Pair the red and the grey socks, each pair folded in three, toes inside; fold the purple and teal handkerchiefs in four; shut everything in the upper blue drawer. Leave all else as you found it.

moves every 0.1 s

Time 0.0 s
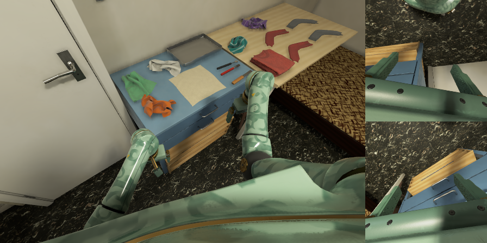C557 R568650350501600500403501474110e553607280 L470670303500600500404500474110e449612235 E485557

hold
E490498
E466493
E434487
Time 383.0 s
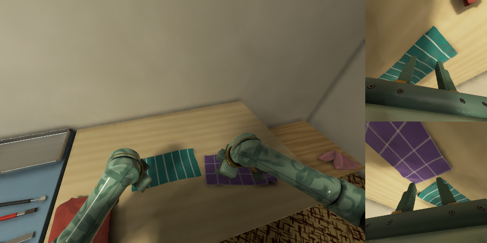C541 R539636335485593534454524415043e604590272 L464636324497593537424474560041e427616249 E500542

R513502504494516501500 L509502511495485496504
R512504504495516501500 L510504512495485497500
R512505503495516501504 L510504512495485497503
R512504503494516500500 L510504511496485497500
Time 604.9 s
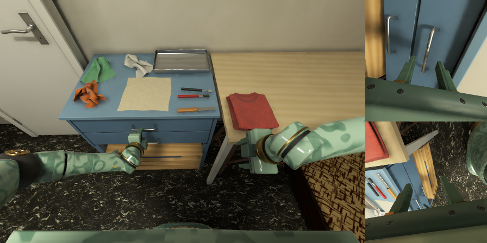C553 R548619303486593534500534406060e622539280 L451666351499552585500415552042e405588279 E500554

L496482472494500500500
L496482472493500500509
L496482472493500499500
L496482472493500499510
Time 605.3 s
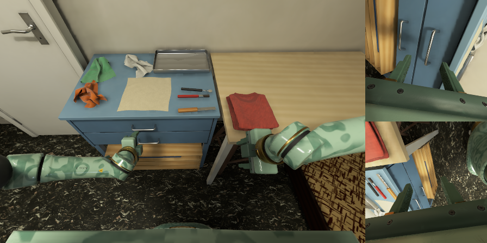C553 R548619303486593534500534406060e622539280 L449658338499560580500420560061e394582275 E500554

L496482472493500500500
L497482472494500500509e484488493
L497482472494500500500e485487493
L497484474494500500500e486489492
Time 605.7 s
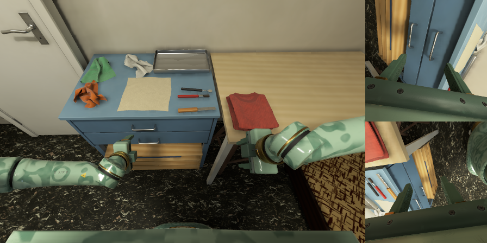C553 R548619303486593534500534406060e622539280 L448650326500568573500427568080e387577271 E500554

L498489484496500500500
L499496495
hold
hold
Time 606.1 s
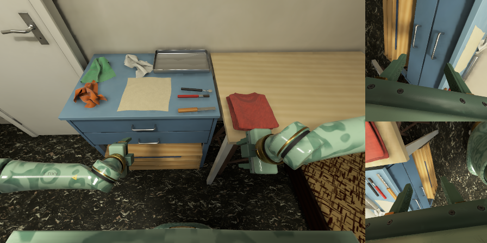C553 R548619303486593534500534406060e622539280 L447647322500571571500429571080e384575269 E500554

hold
L500500499
hold
hold
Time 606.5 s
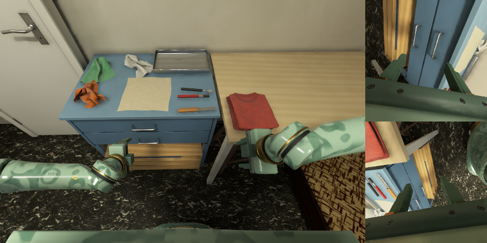C553 R548619303486593534500534406060e622539280 L447647322500571571500429571080e384575269 E500554

hold
hold
hold
hold
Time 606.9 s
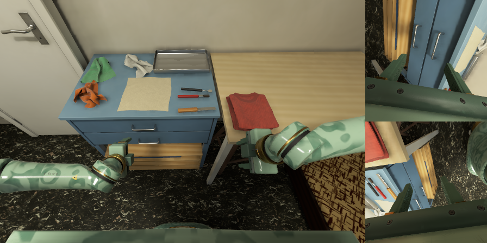C553 R548619303486593534500534406060e622539280 L447647322500571571500429571080e384575269 E500554

done
